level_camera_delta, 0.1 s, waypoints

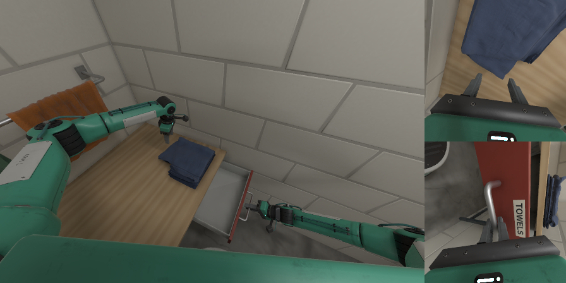R 201 845 285, -76 53 37, -48 -85 22, 12. L -243 574 572, -15 99 1, -10 0 -99, 60. Base. Camera 1554, 0 73 68, 100 0 0

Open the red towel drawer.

R513499492499500499488 L499500500500500500501 B500500500
